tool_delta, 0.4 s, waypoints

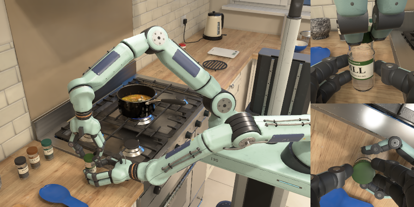R -265 799 1020, 0 100 0, 99 0 -16, 31, tips 0 -27 176, 15 23 177, -15 29 178. L -256 873 1012, -93 21 29, 29 0 96, 36, tips 0 30 176, 15 -28 178, -15 -28 178. Camera 911, 0 49 87, 100 0 0

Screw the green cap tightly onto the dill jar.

R500500511500500500484t500527489i500479492m500477492 L500500500500500500485t500472489i500521492m500521493
